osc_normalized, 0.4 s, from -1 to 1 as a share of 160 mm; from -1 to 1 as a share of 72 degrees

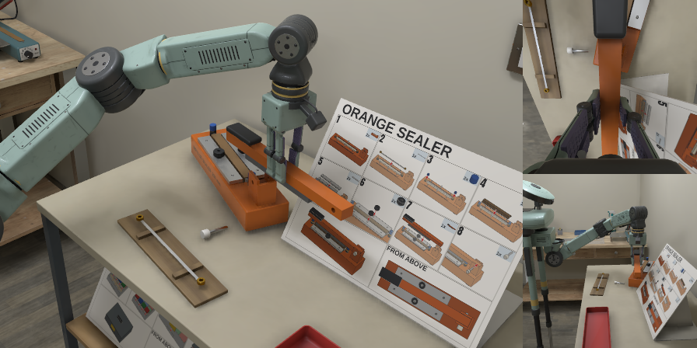R 696 -333 1013, 0 0 -100, 99 -17 0, 27. Base. Camera -86 -970 1630, 63 56 -53, 68 -73 3

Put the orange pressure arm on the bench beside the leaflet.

[-0.194, -0.517, -0.143, 0.000, 0.002, 0.075, 0.70, 0.000, 0.000, 0.000]
